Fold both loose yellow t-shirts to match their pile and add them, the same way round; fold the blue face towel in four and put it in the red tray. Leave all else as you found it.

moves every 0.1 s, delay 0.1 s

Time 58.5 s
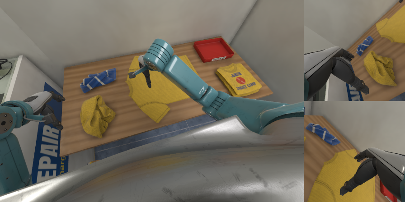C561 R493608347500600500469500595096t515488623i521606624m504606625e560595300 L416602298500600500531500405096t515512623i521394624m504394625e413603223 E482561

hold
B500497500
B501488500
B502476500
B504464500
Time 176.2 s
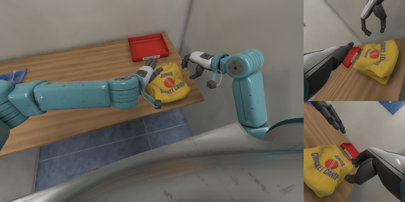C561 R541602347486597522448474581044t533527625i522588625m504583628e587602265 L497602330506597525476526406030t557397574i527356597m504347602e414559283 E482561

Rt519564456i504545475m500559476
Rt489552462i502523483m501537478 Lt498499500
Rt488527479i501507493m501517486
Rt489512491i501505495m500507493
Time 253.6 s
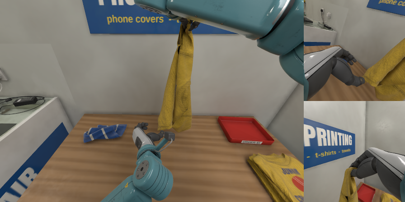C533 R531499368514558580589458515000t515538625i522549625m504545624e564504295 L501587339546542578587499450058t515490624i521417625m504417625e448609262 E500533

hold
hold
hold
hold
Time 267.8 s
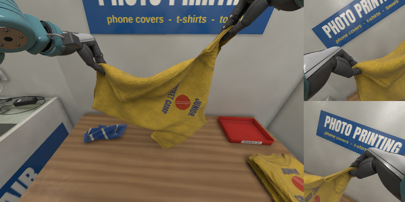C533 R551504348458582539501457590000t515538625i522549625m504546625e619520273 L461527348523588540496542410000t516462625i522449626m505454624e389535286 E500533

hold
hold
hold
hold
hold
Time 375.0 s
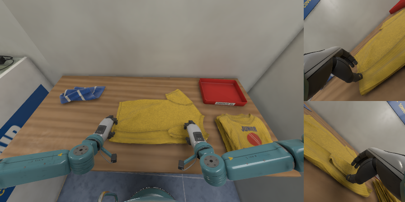C550 R542634318500591542500458591034t515522624i521571625m504571625e610573277 L454633324504591542492542410033t515477625i521429625m504429625e383579259 E500550

R500500517 L499502509
R500499517 L499502509
R501500517 L500501508e502498507
R501500518 L500501508
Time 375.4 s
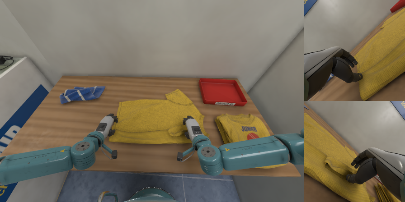C550 R542634325500591542500458591034t515522624i521571625m504571625e609571279 L454634328504591542491542410033t515477625i521429625m504429625e384578261 E500550

R500500518 L499501510
R500500517 L499500511
R500499517 L500499512
R501500518e496495507 L500500512
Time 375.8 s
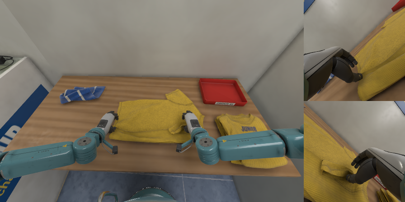C550 R542634333500591542500458591034t515522624i521571625m504571625e609570281 L453634333504591542492542410033t515477625i521429625m504429625e385578263 E500550

R501501518 L500500512
R501501517 L500500513
R500500517 L500500512
R500500517 L500500512
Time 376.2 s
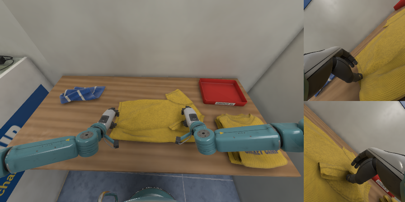C550 R543634340500591542500458591034t515522624i521571625m504571625e607568283 L453634338504591542492542410033t515477625i521429625m504429625e386578265 E500550

R500500516 L501499511
R500500516t500501500 L501499511
R501500516e495496507 L501498511
R501500515 L500497510
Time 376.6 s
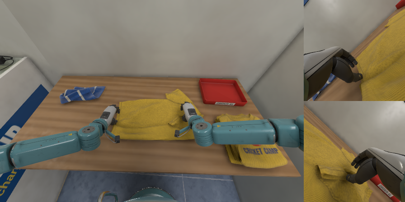C550 R543634347500591542500458591033t515523624i521571625m504571625e605567286 L454634343504591542492542410033t515477625i521429625m504429625e387578267 E500550

R500500514 L500497509
R500500514 L501497509
R500500513 L502496509
R501500512 L501496508
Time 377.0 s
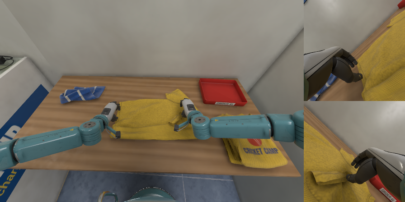C550 R543634353500591542500458591033t515523624i521571625m504571625e604567287 L454632347504591542492542410033t515477625i521429625m504429625e388578269 E500550

R500500511 L501497507
R500500509 L501498506
R500500505 L501498504
R500500502
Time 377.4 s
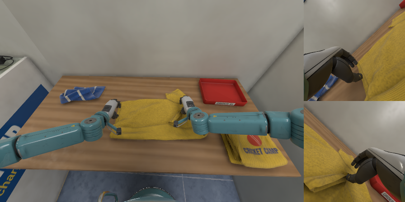C550 R543634357500591542500458591033t515523624i521571625m504571625e603567288 L455631349504591542492542410033t515477625i521429625m504429625e389578271 E500550

hold
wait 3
R500500496 L500499501
R500500491 L501497503
R500501489 L501496505e501496505
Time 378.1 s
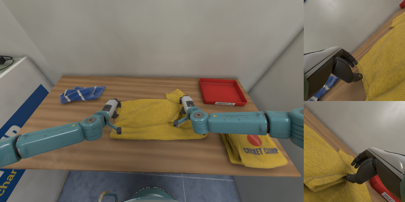C550 R543634356500591542500458591033t515523624i521571625m504571625e603567288 L455631349504591542492542410033t515477625i521429625m504429625e389577271 E500550

R500501488 L500496504e501496505
R500500486 L500496503e500497503
R500500484 L500496503
R500499487e503498499 L500496504499500500500
